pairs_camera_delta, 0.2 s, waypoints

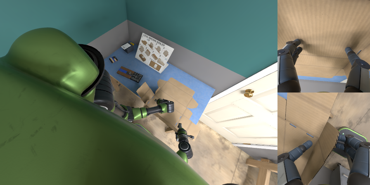R 345 340 809, 18 22 96, -14 97 -19, 56, tips 0 -38 136, 12 36 137, -12 36 137. L 226 124 950, 20 24 95, -77 -57 31, 117, tips 0 68 146, 12 -67 147, -12 -66 147. Base. Camera 1778, 0 -44 -90

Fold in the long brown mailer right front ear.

R: position x=+24 y=-48 z=+23 rotation rx=-4.6 ry=-5.6 rz=-23.8 grip=-10 thumb thumb_x=+0 thumb_y=+5 thumb_z=-6 index index_x=+0 index_y=-3 index_z=-5 middle middle_x=+0 middle_y=-4 middle_z=-6 | L: position x=-3 y=+6 z=+10 rotation rx=+0.3 ry=-1.7 rz=+0.1 grip=-15 thumb thumb_x=+0 thumb_y=-4 thumb_z=+1 index index_x=+0 index_y=+2 index_z=+2 middle middle_x=+0 middle_y=+0 middle_z=+0 | base forward=+0 left=+0 turn_left=+0.0
